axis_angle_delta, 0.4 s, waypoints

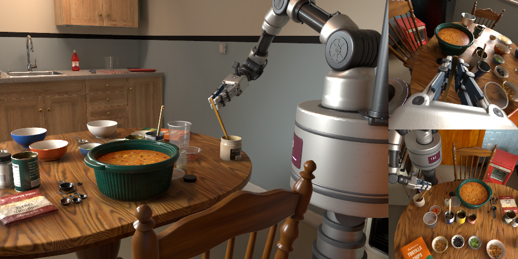R 444 -287 254, 52 69 -50, 80 -60 0, 15. Camera 292 1090 483, 16 -96 -24, -98 -17 2

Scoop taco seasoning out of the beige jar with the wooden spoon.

position: 0.4 0.6 -1.1; rotation: -0.81 0.59 0.02 4.2; gripper: 0.0
